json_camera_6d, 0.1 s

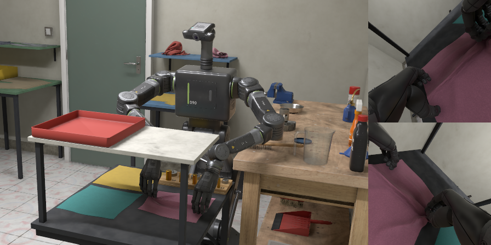R -121 288 1805, -4 97 25, -15 24 -96, 0, tips 16 52 119, 22 57 125, 4 55 124, -12 52 121, -27 54 110. L 66 328 1747, -4 97 25, 48 -20 85, 68, tips 15 -5 124, 21 -89 125, 4 -88 125, -13 -89 122, -28 -90 109. Base. Camera 767, 3 -97 -25
{"right": {"position": [-0.121, 0.288, 1.805], "rotation": [0.988, 0.074, -0.139, -0.153, 0.241, -0.959], "gripper": 0.000, "thumb": [0.016, 0.052, 0.119], "index": [0.022, 0.057, 0.125], "middle": [0.004, 0.055, 0.124], "ring": [-0.012, 0.052, 0.121], "little": [-0.027, 0.054, 0.110]}, "left": {"position": [0.066, 0.328, 1.747], "rotation": [-0.876, -0.154, 0.457, 0.480, -0.198, 0.855], "gripper": 0.068, "thumb": [0.015, -0.005, 0.124], "index": [0.021, -0.089, 0.125], "middle": [0.004, -0.088, 0.125], "ring": [-0.013, -0.089, 0.122], "little": [-0.028, -0.090, 0.109]}, "base": [0.000, 0.000, 0.000]}

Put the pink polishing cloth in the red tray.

{"right": {"position": [-0.121, 0.288, 1.805], "rotation": [0.988, 0.074, -0.139, -0.153, 0.241, -0.959], "gripper": 0.000, "thumb": [0.018, 0.064, 0.113], "index": [0.020, 0.043, 0.119], "middle": [0.005, 0.050, 0.122], "ring": [-0.012, 0.053, 0.121], "little": [-0.027, 0.054, 0.110]}, "left": {"position": [0.066, 0.331, 1.748], "rotation": [-0.876, -0.154, 0.457, 0.480, -0.199, 0.854], "gripper": 0.068, "thumb": [0.015, -0.006, 0.124], "index": [0.021, -0.088, 0.125], "middle": [0.004, -0.088, 0.125], "ring": [-0.012, -0.088, 0.122], "little": [-0.028, -0.090, 0.109]}, "base": [0.000, 0.000, 0.000]}
